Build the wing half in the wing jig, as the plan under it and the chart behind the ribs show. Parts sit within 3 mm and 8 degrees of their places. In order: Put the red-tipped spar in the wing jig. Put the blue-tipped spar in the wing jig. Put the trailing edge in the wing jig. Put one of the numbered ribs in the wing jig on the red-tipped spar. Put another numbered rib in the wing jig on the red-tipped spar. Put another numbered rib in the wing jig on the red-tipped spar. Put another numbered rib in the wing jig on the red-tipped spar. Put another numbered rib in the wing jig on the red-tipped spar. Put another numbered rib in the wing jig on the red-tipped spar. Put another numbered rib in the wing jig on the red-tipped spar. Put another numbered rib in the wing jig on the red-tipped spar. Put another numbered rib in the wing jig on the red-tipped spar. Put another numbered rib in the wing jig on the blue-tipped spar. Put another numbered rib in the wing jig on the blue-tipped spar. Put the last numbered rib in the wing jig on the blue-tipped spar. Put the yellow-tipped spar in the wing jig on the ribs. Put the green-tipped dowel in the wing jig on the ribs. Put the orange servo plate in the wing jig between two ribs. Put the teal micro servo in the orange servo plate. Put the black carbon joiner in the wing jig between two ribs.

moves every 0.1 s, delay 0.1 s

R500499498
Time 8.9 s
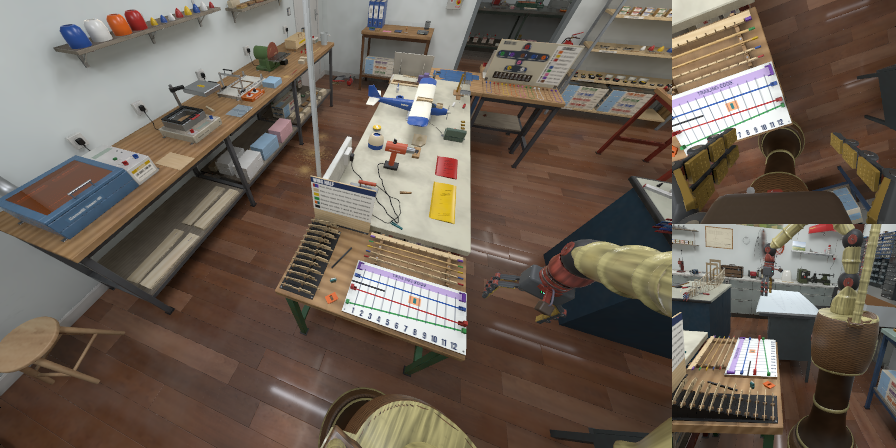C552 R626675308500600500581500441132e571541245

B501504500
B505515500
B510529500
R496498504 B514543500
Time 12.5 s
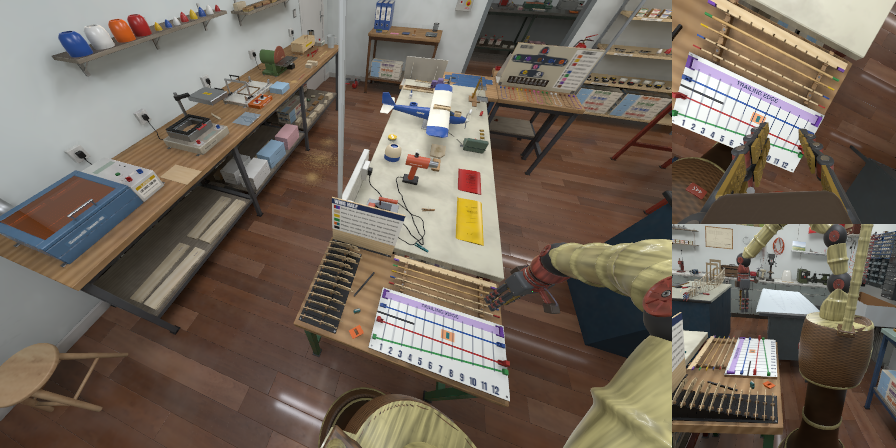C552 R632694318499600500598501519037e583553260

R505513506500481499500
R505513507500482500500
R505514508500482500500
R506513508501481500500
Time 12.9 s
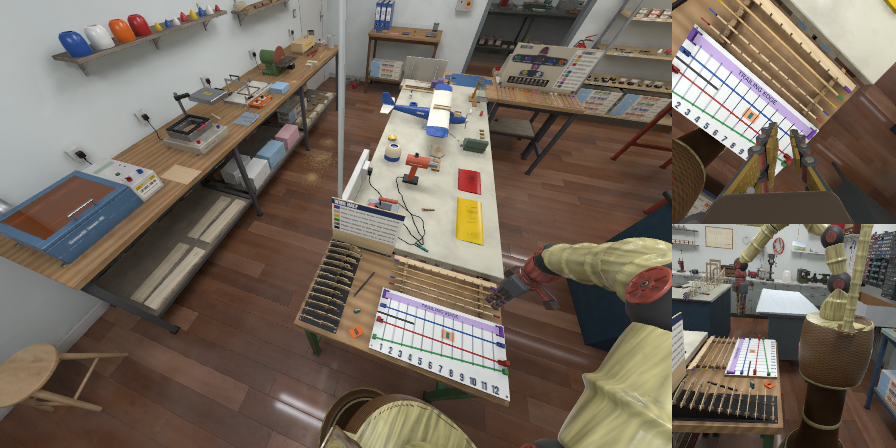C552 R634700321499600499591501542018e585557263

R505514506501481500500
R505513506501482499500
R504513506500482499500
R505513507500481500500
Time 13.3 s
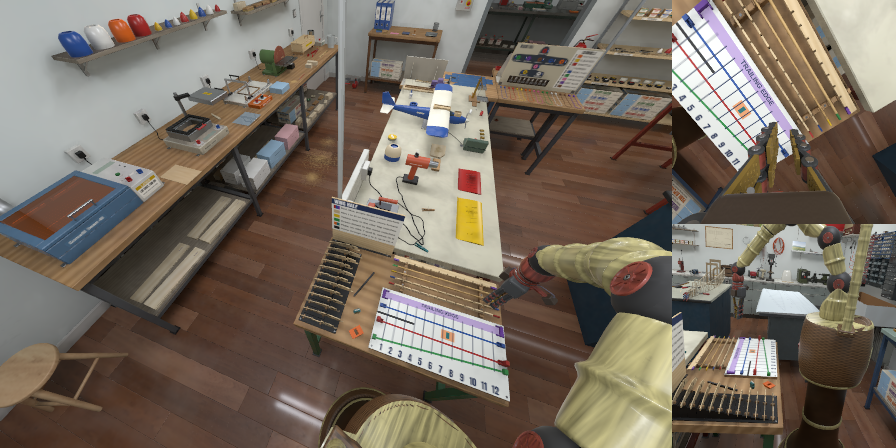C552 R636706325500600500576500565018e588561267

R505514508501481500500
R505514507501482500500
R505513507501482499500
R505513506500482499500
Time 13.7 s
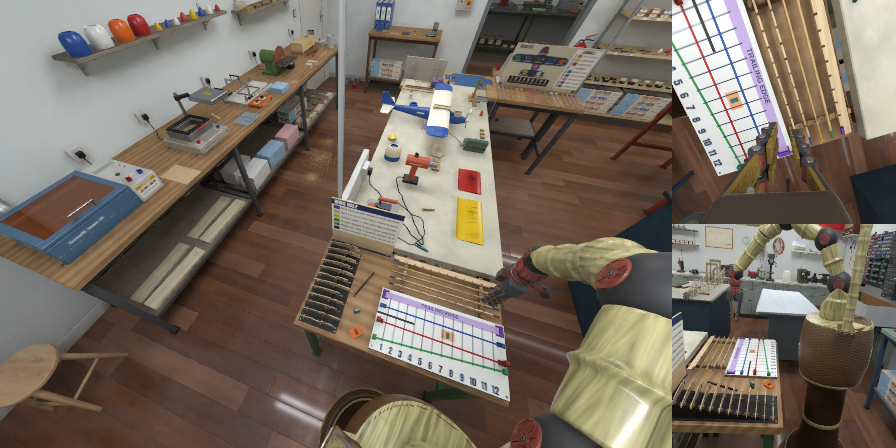C552 R639713328500600500553500585018e592568272

R504512506500483500500
R503509504500488500500
R502505502501492500500
hold
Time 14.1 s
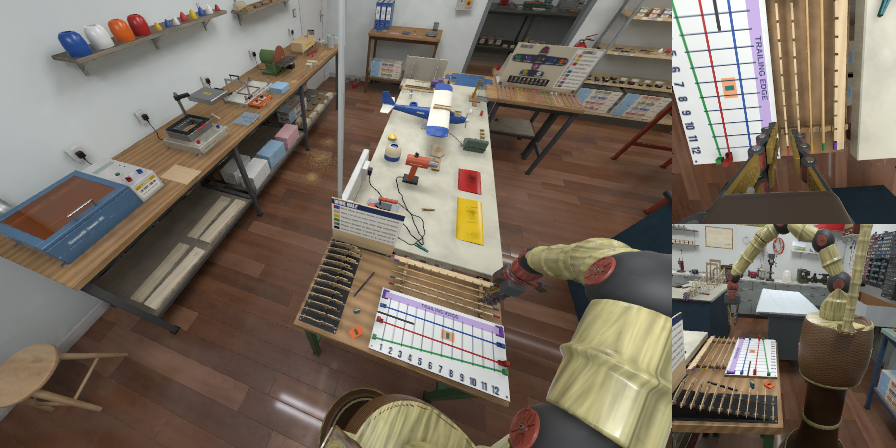C552 R640718331500600500536500593018e594572275

R500499499
hold
hold
R500498499
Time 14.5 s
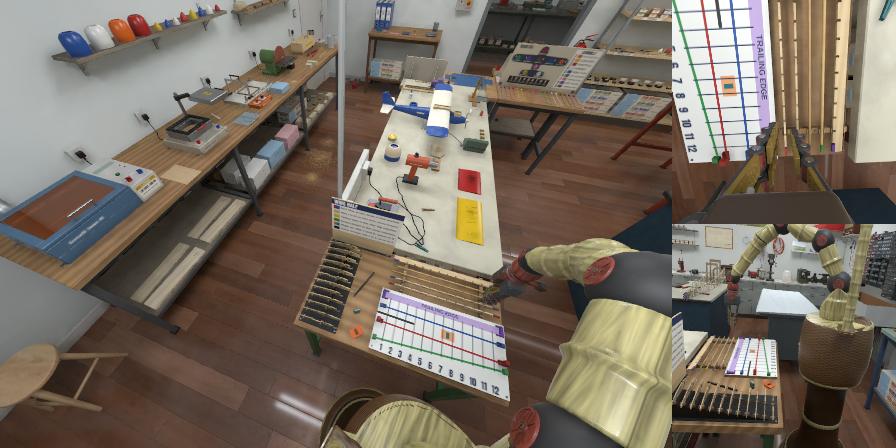C552 R640718331500600500535500594018e594572275

hold
R499496498
hold
R500497498
hold
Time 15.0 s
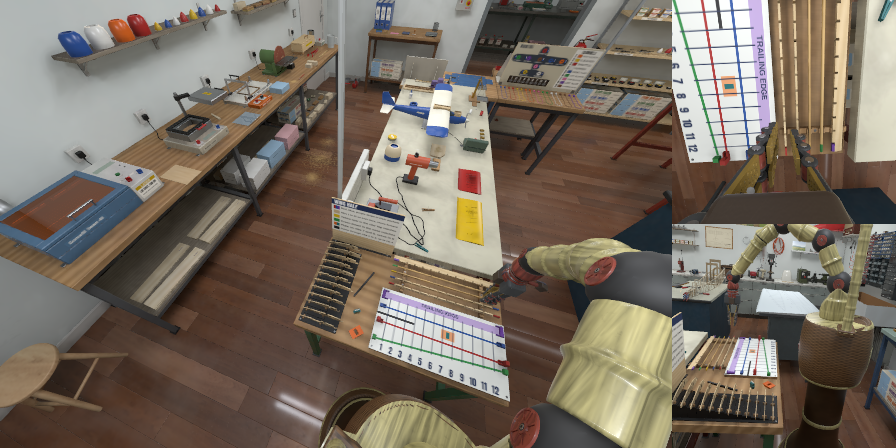C552 R640717331500600500535500594018e594571275

hold
R493503501
R484508504
R471516509
R462522513500499500500
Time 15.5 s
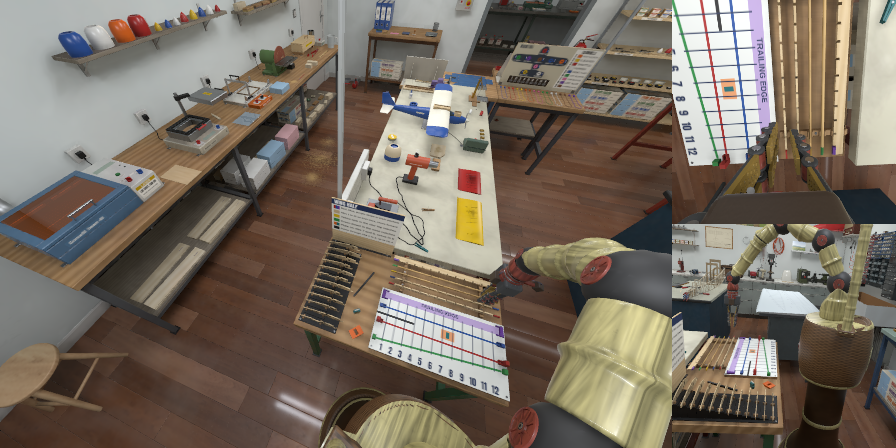C552 R636720333500600500535500594018e592573277

R455527515
R455527516
R460528513500500500500
R469527509
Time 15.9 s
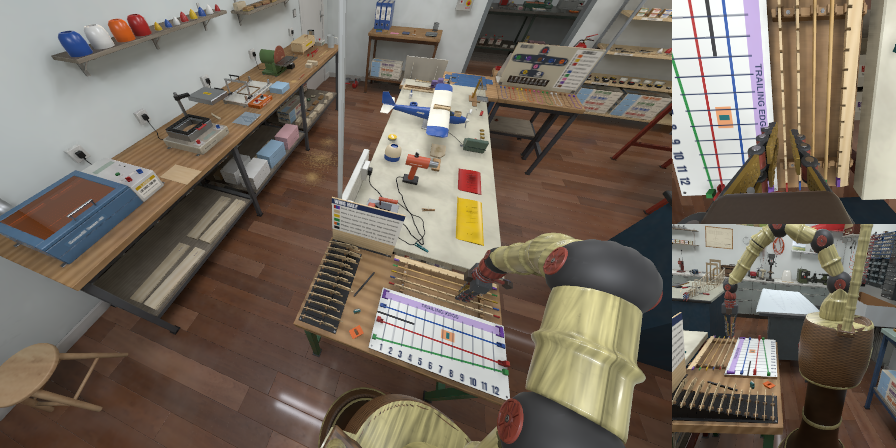C552 R621730338500600500534500594018e587577284

R483520505
R493513501
R499505499
hold
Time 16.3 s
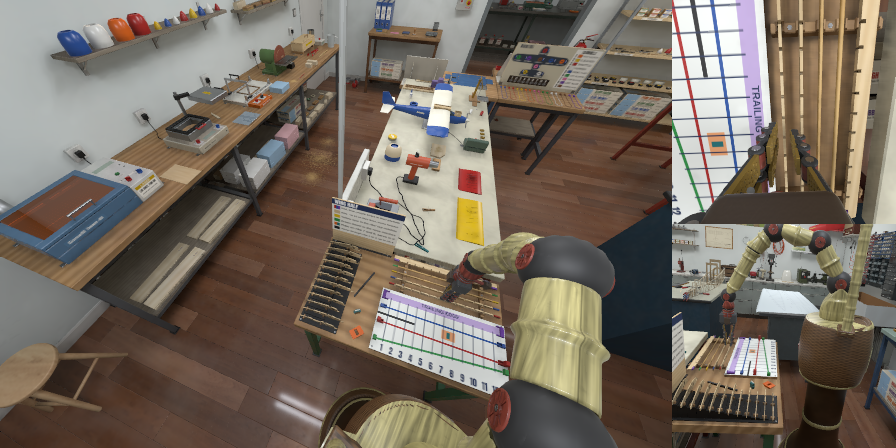C552 R612740341500600499534501594018e584583289

R500498499
hold
R500499499
R500504499
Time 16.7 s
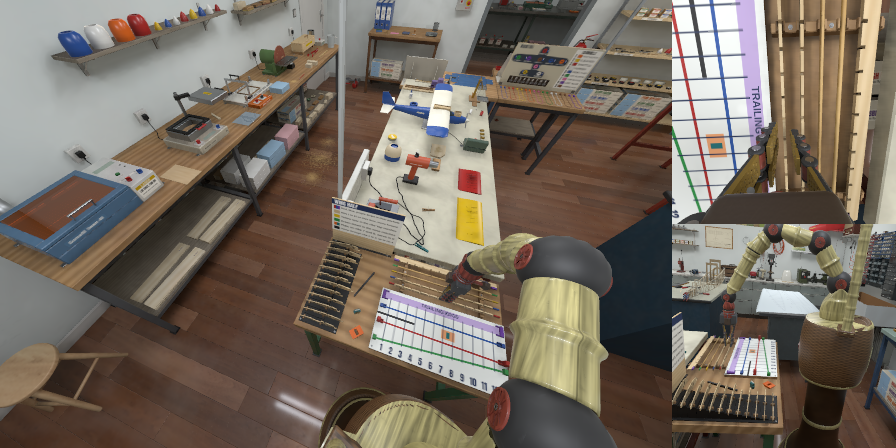C552 R612740341500600500534500594018e584584289

R500510499
R500516499
R500519499
R499516499
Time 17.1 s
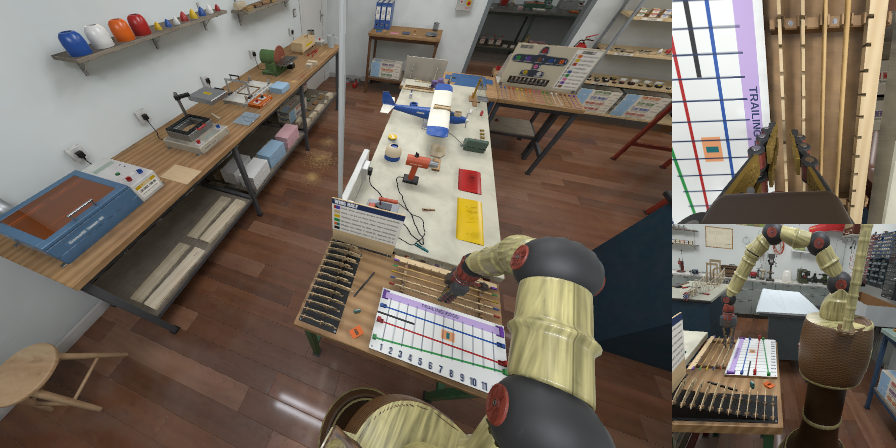C552 R612745342500600499534501594018e585587291

R500508499
R500501499
R500499498
hold
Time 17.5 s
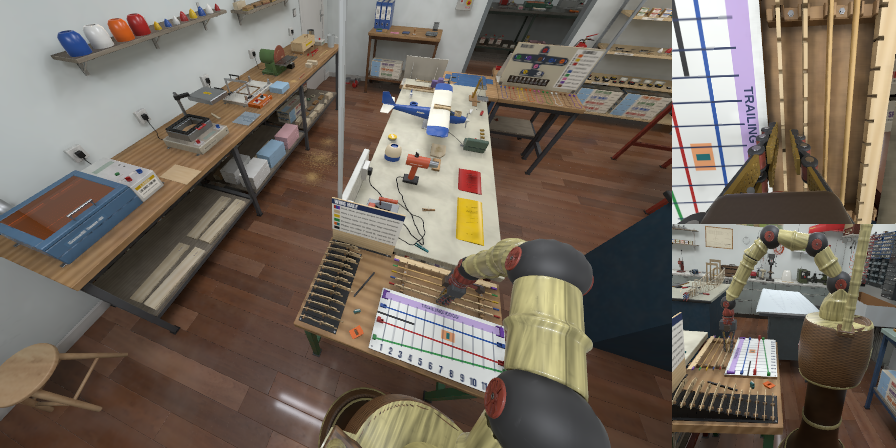C552 R612750341500600499534501594018e586591292

R500498499500500500482
hold
hold
hold
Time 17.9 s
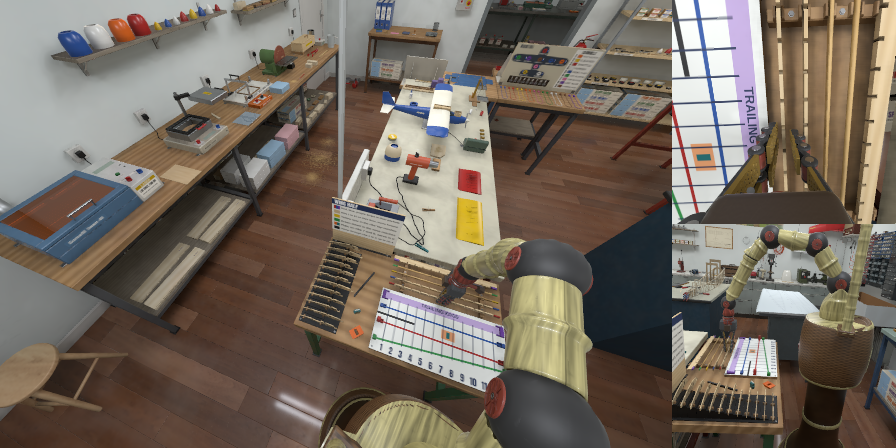C552 R612750342500600499534501594018e586591293

hold
hold
hold
hold
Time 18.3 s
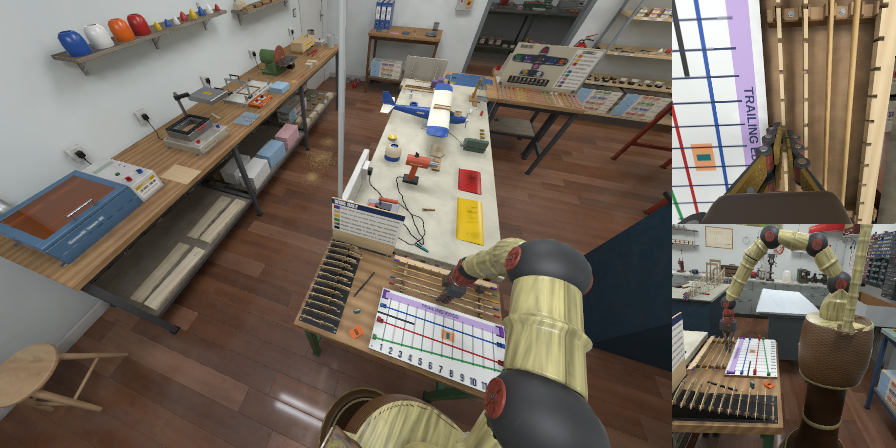C552 R612750342500600499534501594005e586591293

hold
hold
R501493498
R500487498
R500482497
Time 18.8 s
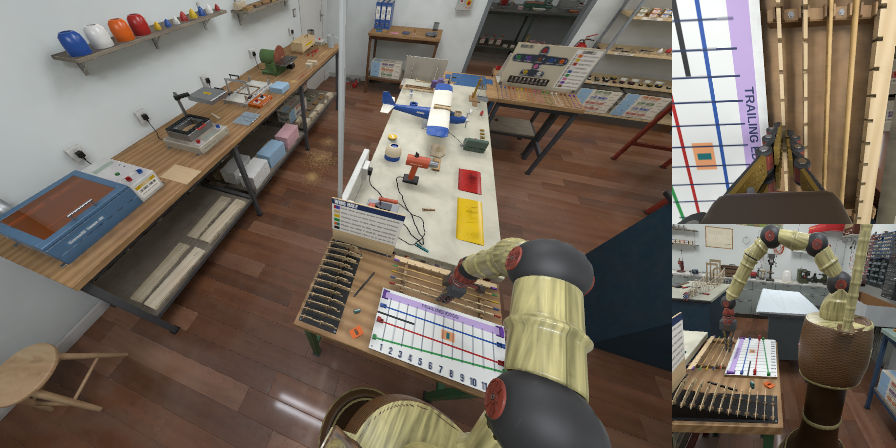C552 R612748341500600500534500594004e586590292

R498481494
R495480484
R490481470
R485488456
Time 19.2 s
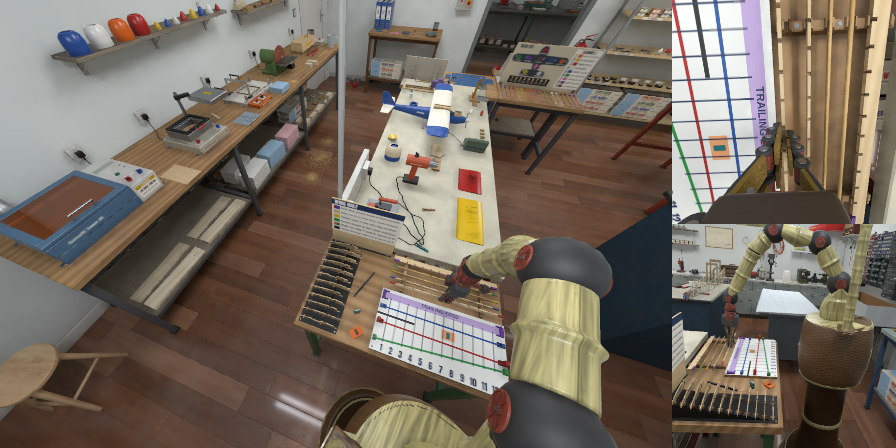C552 R609740335500600500534500594004e583581286

R482494447
R481499444
R481499446
R482501450
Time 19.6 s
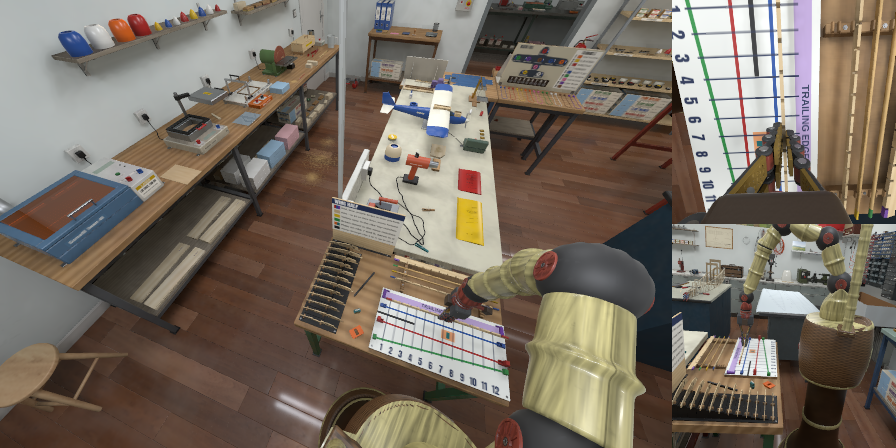C552 R603739317500600500534500594004e582575281

R485503456
R490505470
R495505484
hold
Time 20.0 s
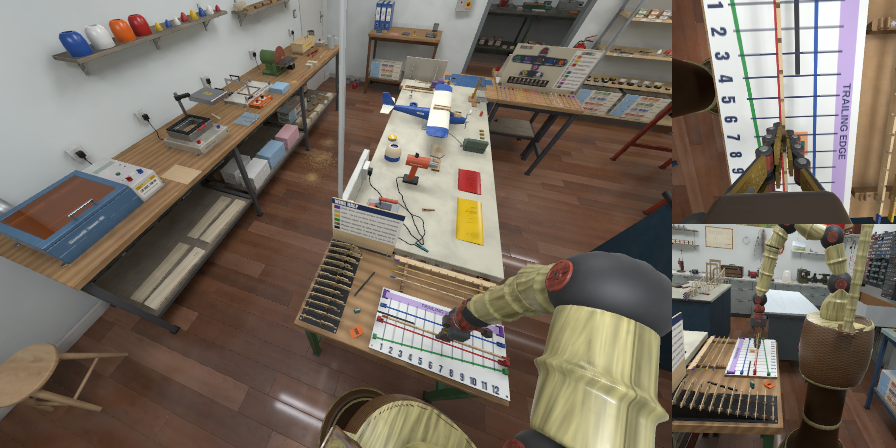C552 R597741302500600500534500594004e581572275

R500500498
hold
hold
R500498498
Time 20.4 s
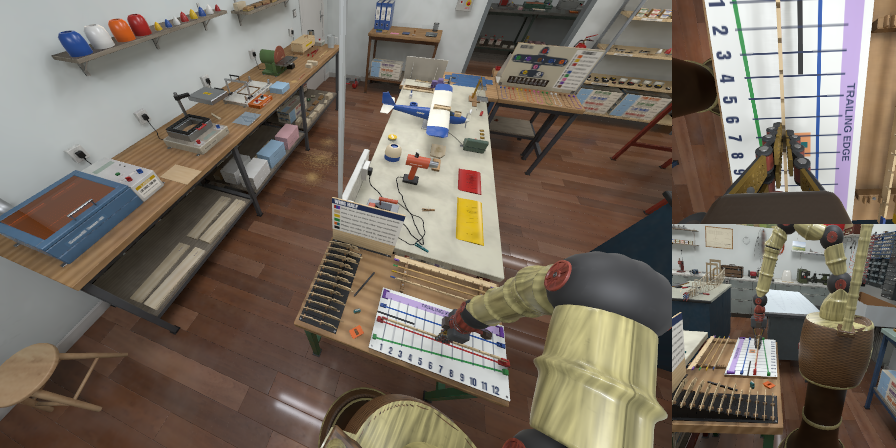C552 R597742301500600499534501594004e581572275

hold
R500499498
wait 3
R501500499
R501502499
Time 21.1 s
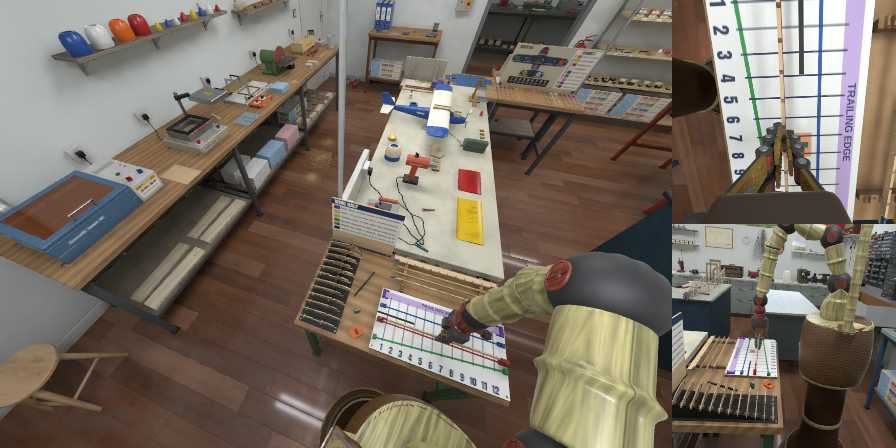C552 R597742301500600499534501594004e581572275

R500505499
R500508499
R500510499
R500511499
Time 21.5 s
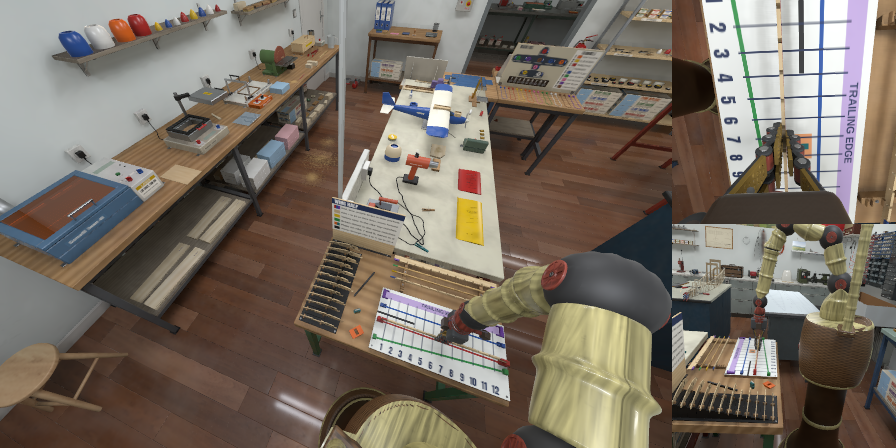C552 R597744301500600499534501594004e582574277

R501510498
R500509498
R500506498
R501504498
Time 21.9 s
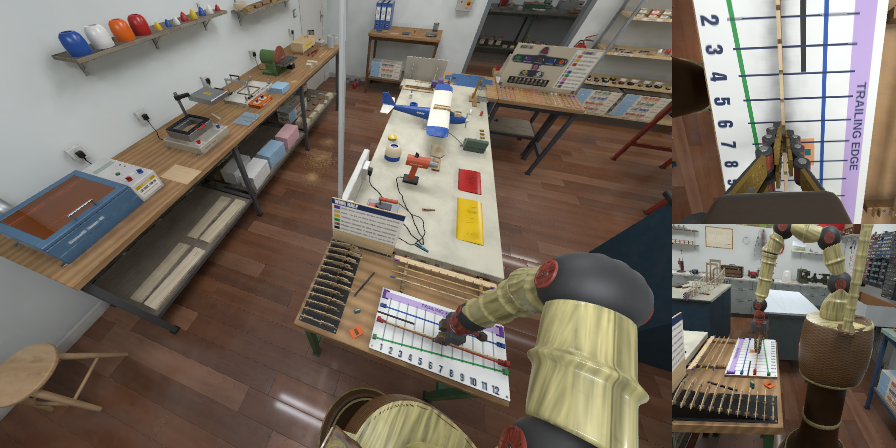C552 R597749301500600499534501594005e583578279

hold
hold
R500499499
hold
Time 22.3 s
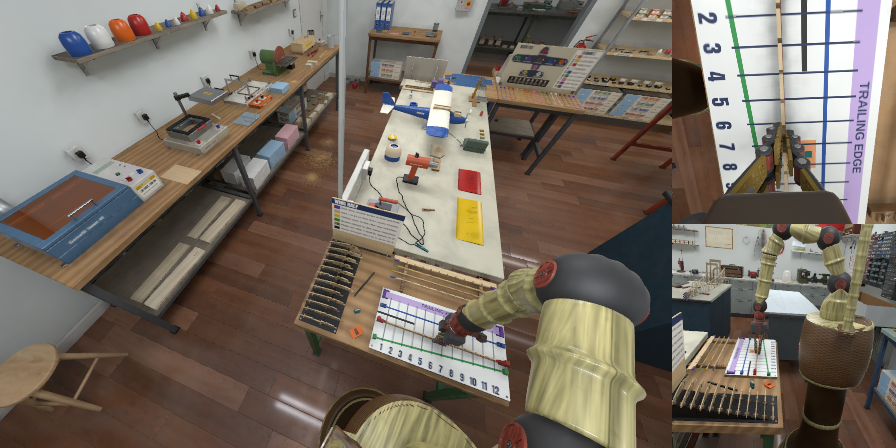C552 R597750301499600500534501594004e584579279

hold
hold
R500499499500500499512
hold
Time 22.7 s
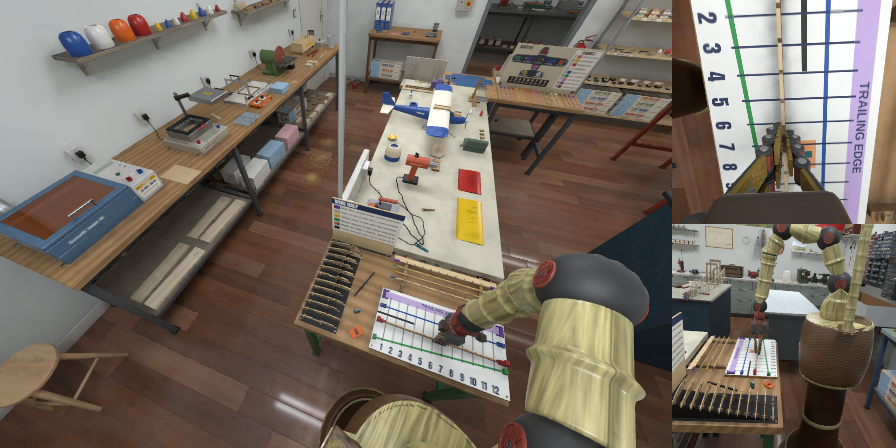C552 R597750301500600499534501594004e584579279

hold
hold
hold
hold
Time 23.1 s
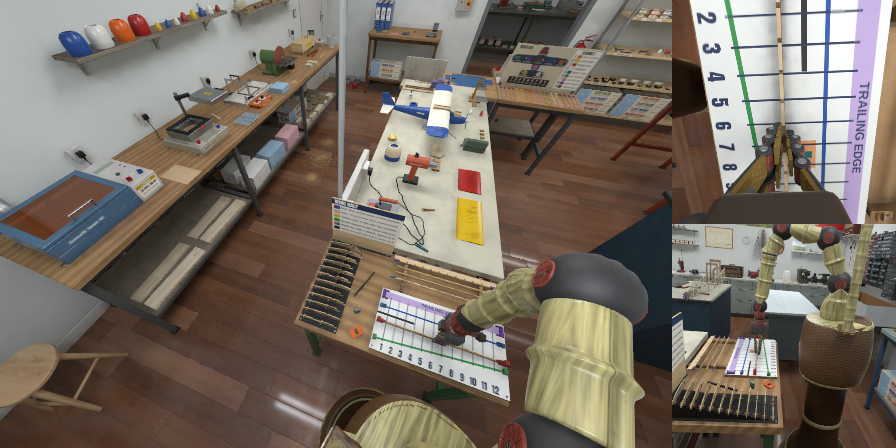C552 R597750301500600499535501594007e584579280

hold
hold
hold
hold
R501494499
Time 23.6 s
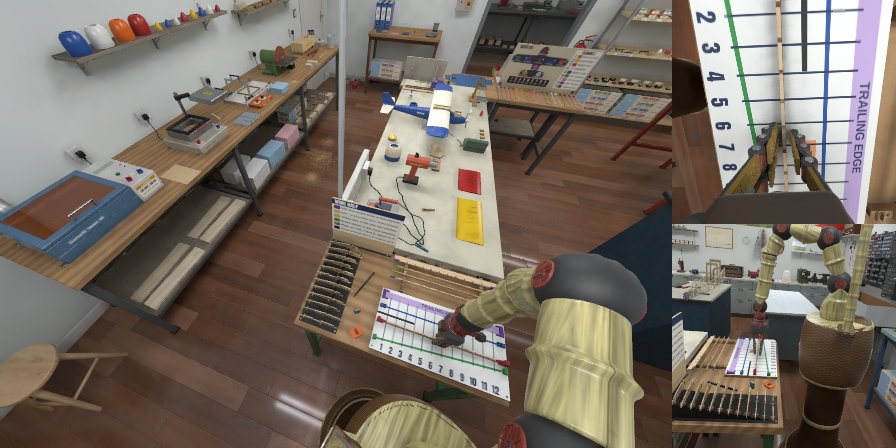C552 R597750301500600499534501594018e584580279

R501488499
R501478502
R502471506
R507473518
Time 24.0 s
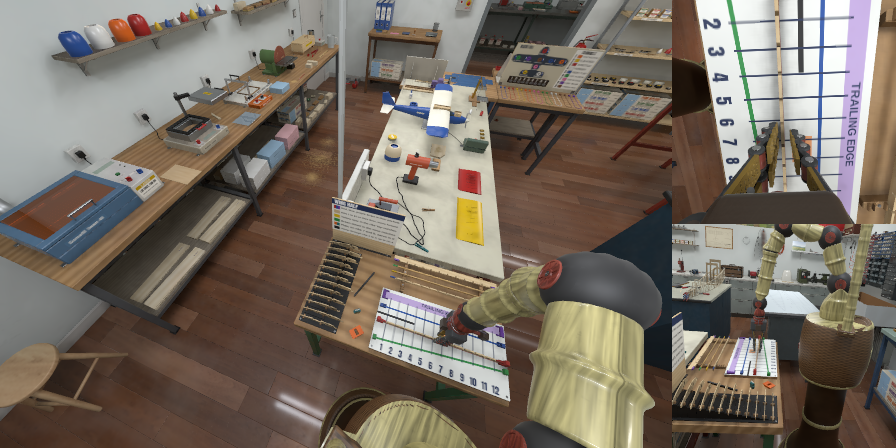C552 R597743302501600500534500594018e581573276

R512481531
R516490543
R519495549500500501500
R519497551
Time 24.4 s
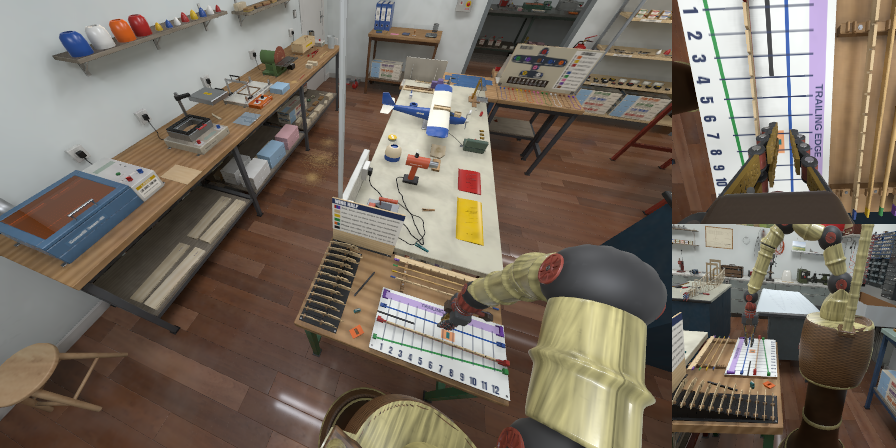C552 R603738317500600499534501594018e581572279

R519497550
R518496549
R518497548
R515501541
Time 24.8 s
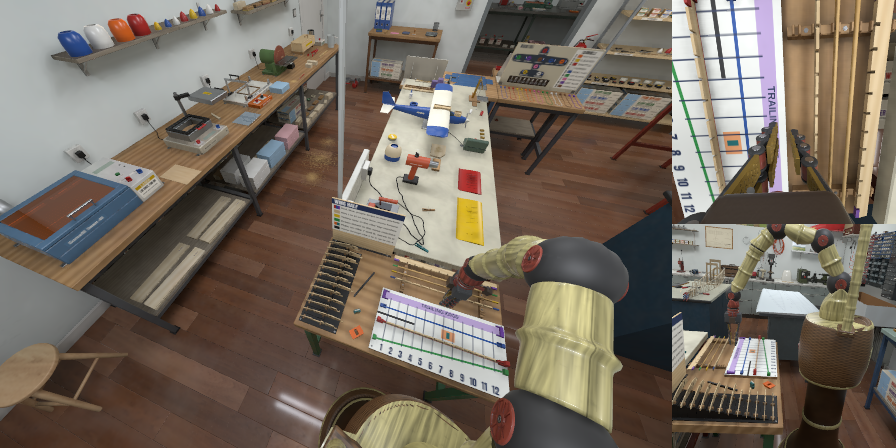C552 R610737338499600499534501594018e583579286

R512506531
R507509517
R503507507
R501504500
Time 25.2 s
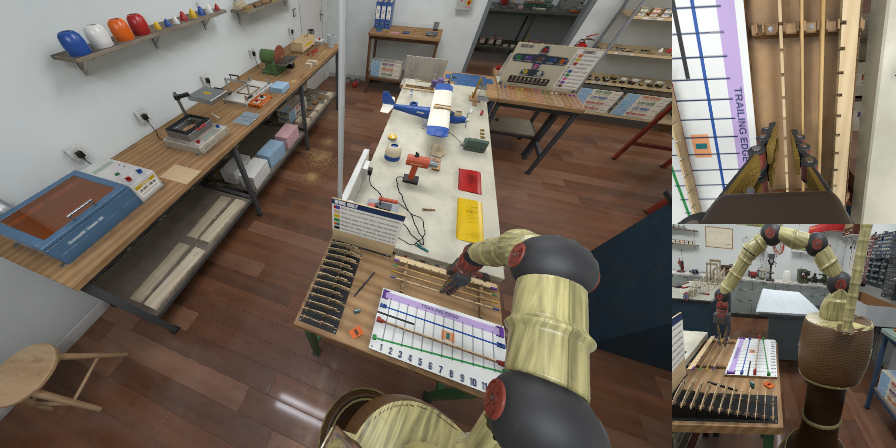C552 R615741349499600499534501594018e585588292

R500500498
hold
hold
R500504499
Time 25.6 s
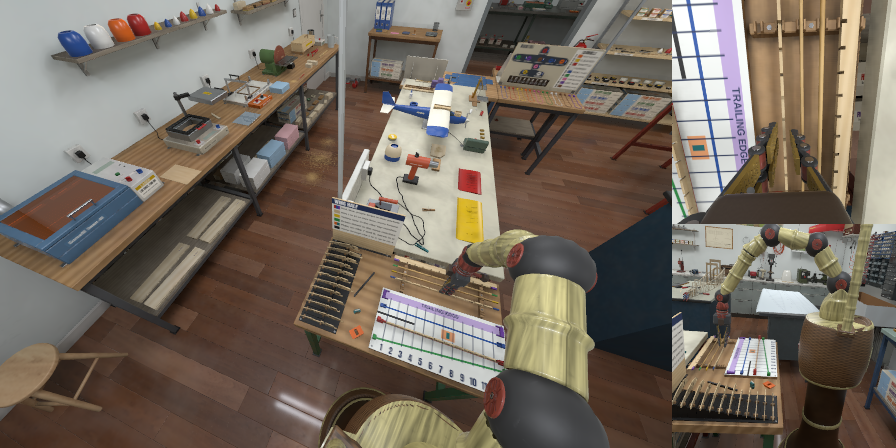C552 R615741350500600499534501594018e585588293

R500509499
R500515498
R501517498
R500514498
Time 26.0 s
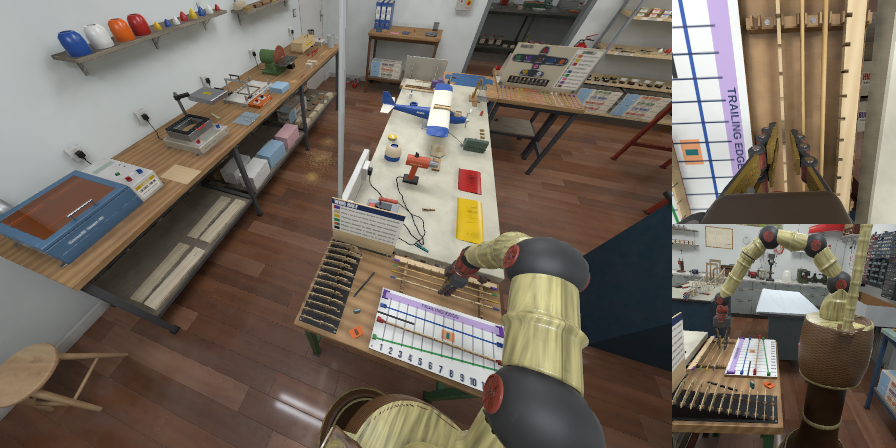C552 R615746349500600499534501594018e586591294

R500507499
hold
R500499498
hold
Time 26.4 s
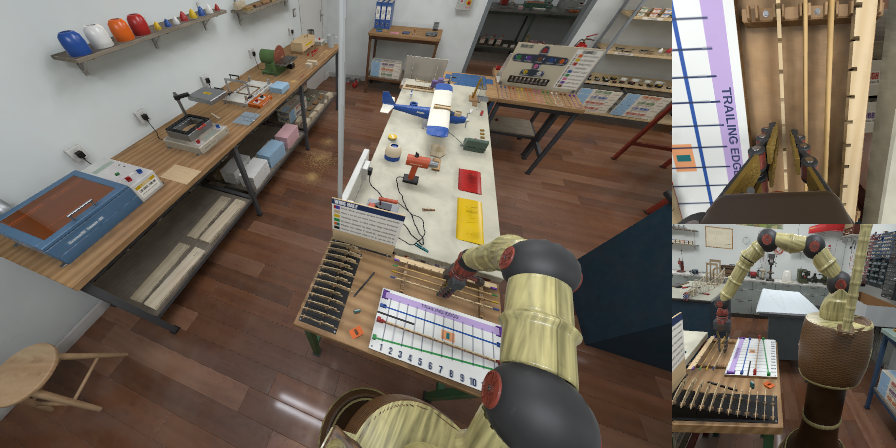C552 R615750349500600499534501594018e586595295

R501499498500500500482
hold
R500498499
hold
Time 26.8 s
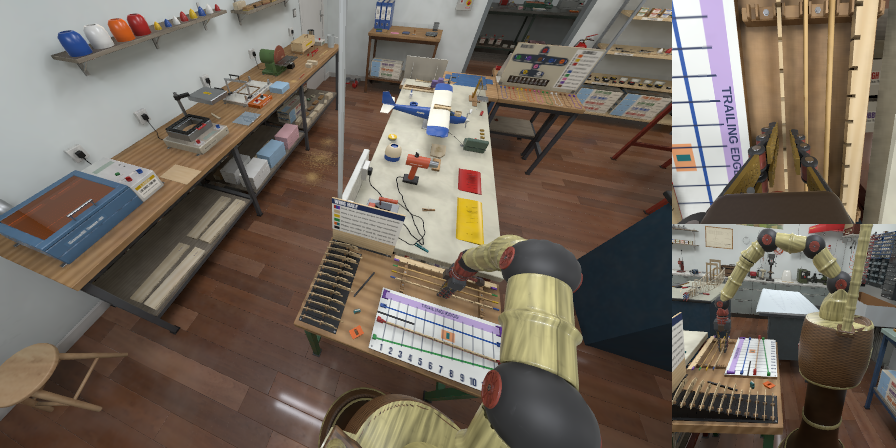C552 R615750349500600499534501594018e587595295

hold
hold
hold
hold
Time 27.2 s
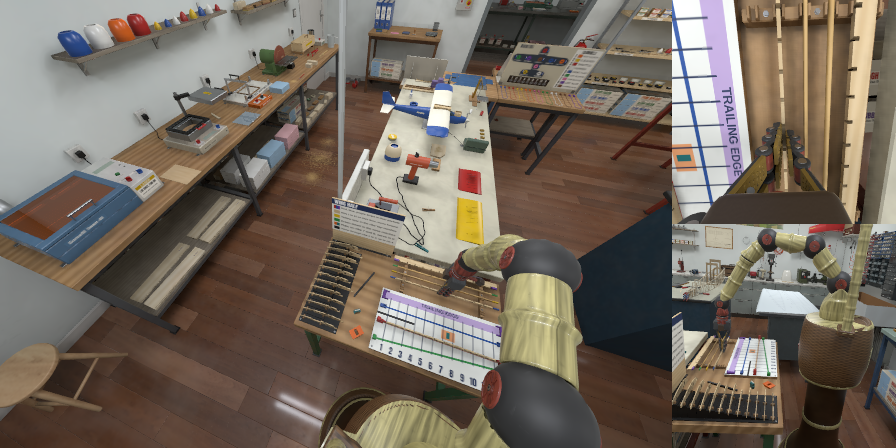C552 R615750349500600499534501594005e587595295

hold
hold
R500492499
R500487498
R500483497
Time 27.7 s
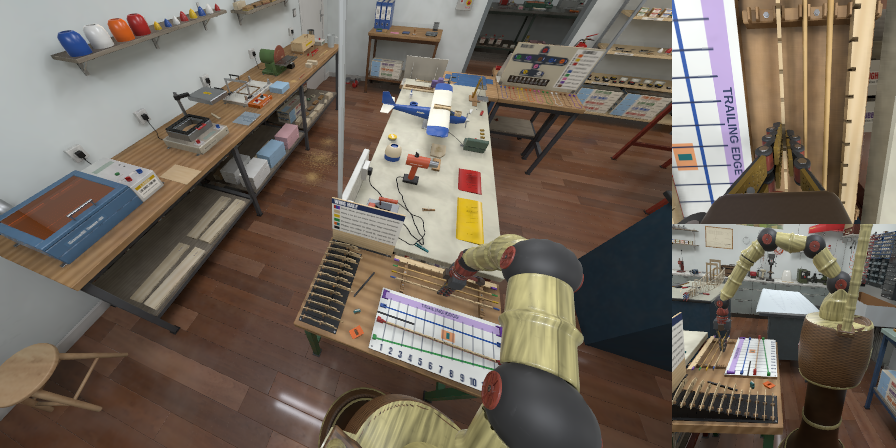C552 R615748349500600500534500594004e586593294

R499485493
R496484485
R491486473
R486490461
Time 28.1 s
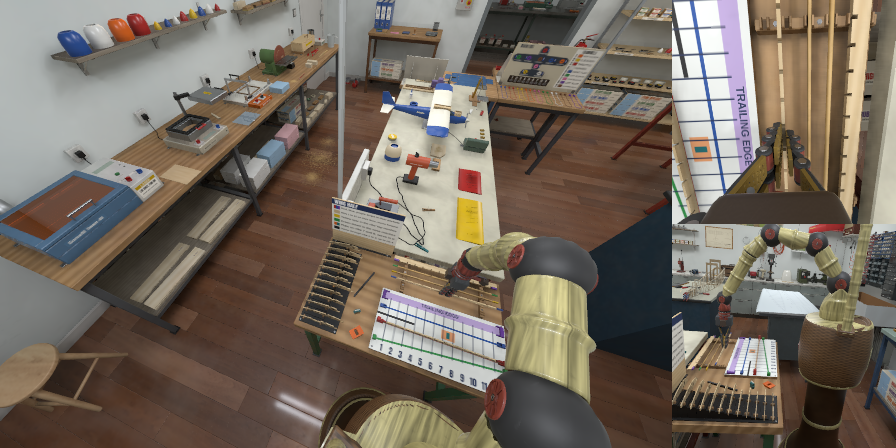C552 R613743345500600500534500594004e585588292

R483495452
R482499450
R484500452
R486504460
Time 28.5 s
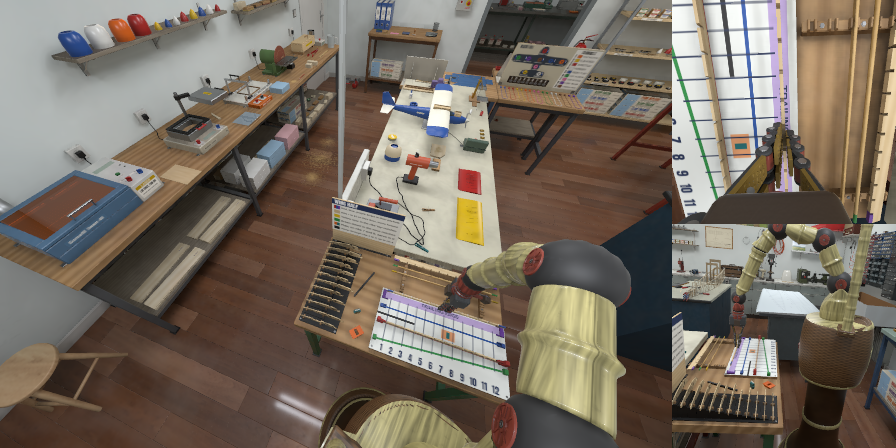C552 R607741327500600500534500594004e583579285

R490508469
R494509482
R498507492
R500503498
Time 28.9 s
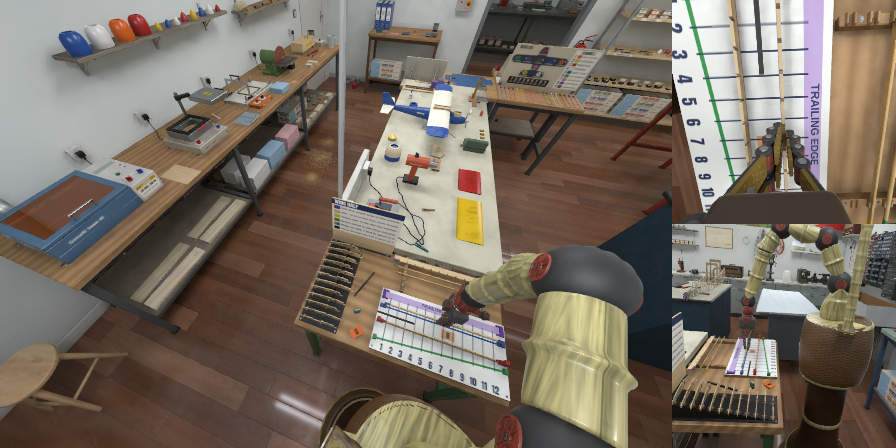C552 R603745317500600500534500594004e583578282

R500500498
hold
hold
R500500498
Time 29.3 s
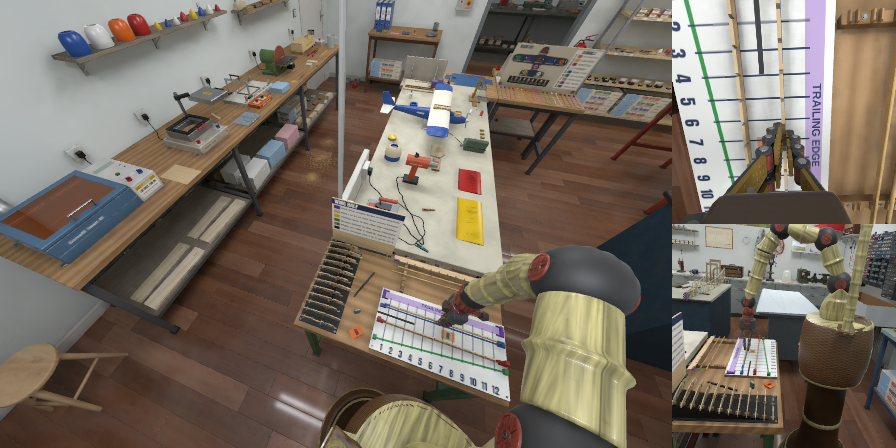C552 R603745316500600499534501594004e583579282

R500502499
R500504499
R500506499
R500507498
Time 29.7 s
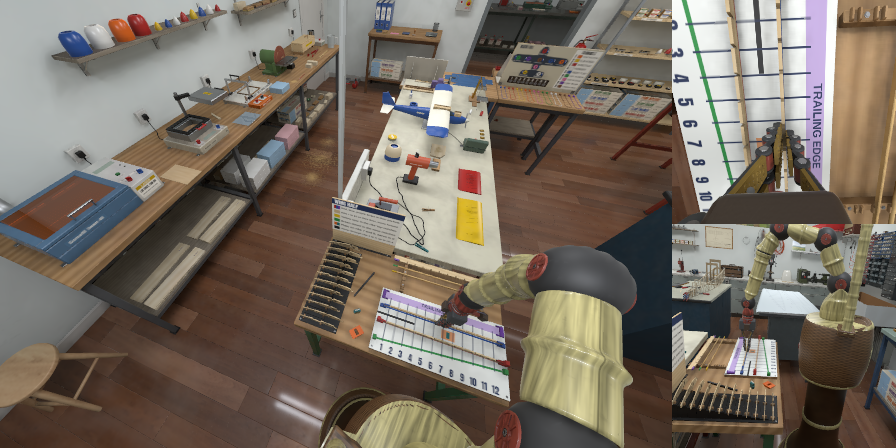C552 R603748316500600499534501594004e584581283

R500507498
R500505499
R500503499
hold
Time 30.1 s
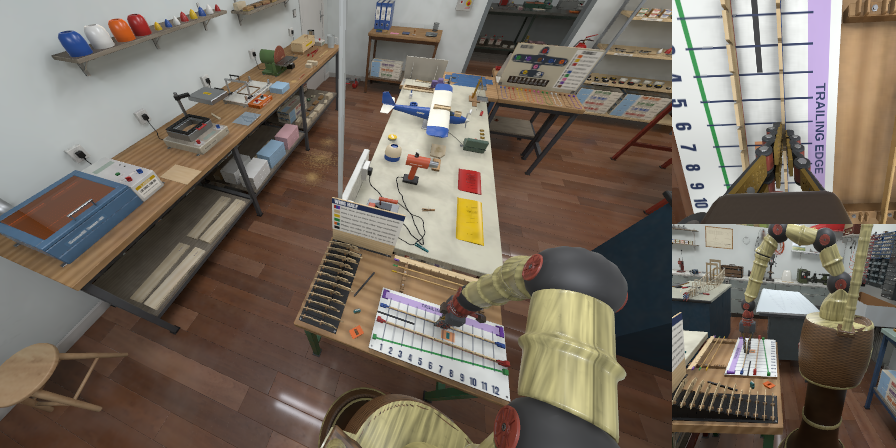C552 R603750316500600499534501594004e584583284

hold
R500499498500500500512
hold
hold
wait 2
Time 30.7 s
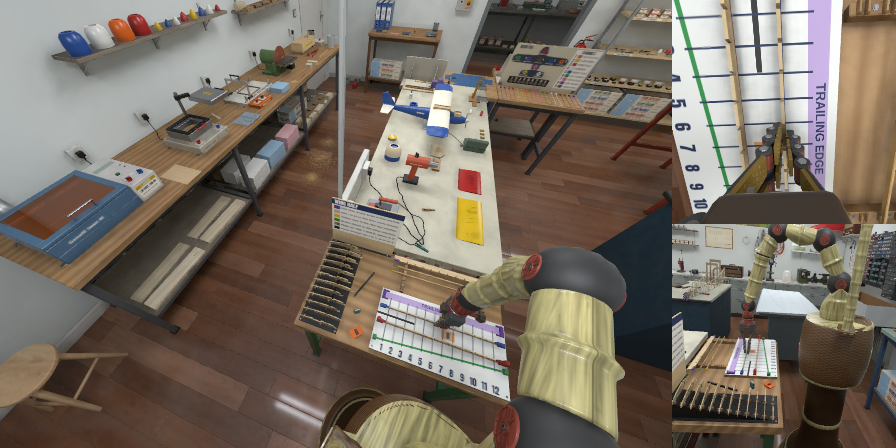C552 R603750316500600499534501594005e584583284

hold
hold
hold
R500494499
